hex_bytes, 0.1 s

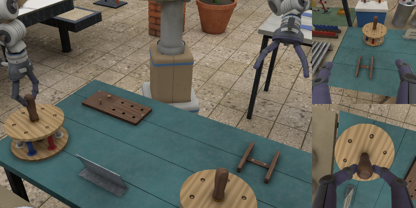R -422 585 877, 0 100 0, 35 0 94, 24, tips 0 -19 145, 0 22 146. L 391 468 875, -29 62 -73, -93 0 37, 126, tips 0 74 146, 0 -74 147. Base. Camera 776, 0 57 82, 100 0 0

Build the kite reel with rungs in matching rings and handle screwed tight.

8028018067F07FCA7BECC8008008008008008008008047FC800800800000800800800800800800800800800
